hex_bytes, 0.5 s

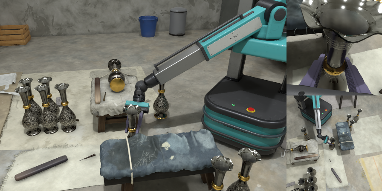R -63 804 1059, -19 59 -78, -97 0 23, 47. Camera 1023, 0 48 87, 100 0 0

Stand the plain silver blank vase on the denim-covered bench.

B6D8005788027F67FFB5A
